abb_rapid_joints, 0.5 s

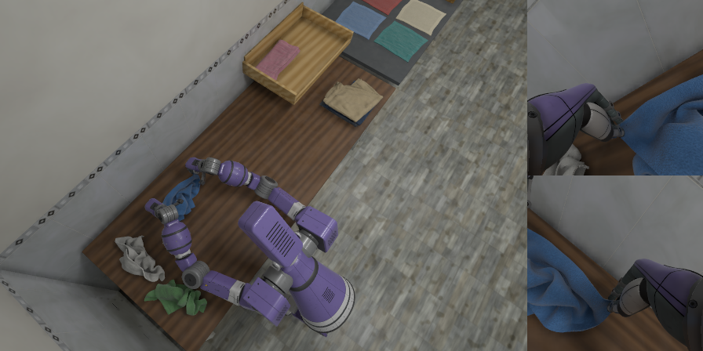R joints 110 11 -36 64 29 -81 20, 756 -90 98, 13 1 -99, 98 13 13, 0, tips 15 39 125, 20 55 126, 4 52 126, -12 47 122. L joints 112 20 -44 66 32 -81 31, 759 162 95, 13 1 -99, -99 -8 -13, 1, tips 17 -37 126, 23 -53 126, 5 -53 126, -13 -47 121. Torso joints 243. Base. Camera 83 254 1583, 23 -34 -91, -80 -60 2
T_ROB_R: MoveAbsJ [109.9,10.9,-36.0,64.2,29.0,-80.9,20.1], vmax, fine, tool0;
T_ROB_R: g_MoveTo 0.0;
T_ROB_R: Set_thumb [14.8,38.6,125.1];
T_ROB_R: Set_index [19.6,54.6,126.5];
T_ROB_R: Set_middle [4.3,51.9,125.5];
T_ROB_R: Set_ring [-12.5,47.0,121.9];
T_ROB_L: MoveAbsJ [112.2,20.1,-44.1,65.9,32.1,-80.7,31.5], vmax, fine, tool0;
T_ROB_L: g_MoveTo 0.7;
T_ROB_L: Set_thumb [16.9,-36.9,125.5];
T_ROB_L: Set_index [23.4,-52.7,125.7];
T_ROB_L: Set_middle [5.3,-52.6,125.8];
T_ROB_L: Set_ring [-12.8,-46.9,121.2];
Set_torso [242.6];
Set_base [0.0,0.0,0.0];

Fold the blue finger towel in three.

T_ROB_R: MoveAbsJ [108.8,14.4,-35.7,74.7,29.2,-82.8,23.1], vmax, fine, tool0;
T_ROB_R: Set_thumb [18.9,72.6,108.4];
T_ROB_R: Set_index [19.5,33.2,117.1];
T_ROB_R: Set_middle [4.8,42.1,120.0];
T_ROB_R: Set_ring [-12.5,46.9,121.9];
T_ROB_L: MoveAbsJ [110.9,24.2,-41.7,75.8,34.0,-80.9,30.1], vmax, fine, tool0;
T_ROB_L: g_MoveTo 0.0;
T_ROB_L: Set_thumb [19.0,-72.3,108.7];
T_ROB_L: Set_index [20.0,-34.9,117.7];
T_ROB_L: Set_middle [4.8,-42.4,120.8];
T_ROB_L: Set_ring [-12.8,-46.7,121.1];
Set_torso [244.0];
Set_base [0.0,-0.1,0.0];
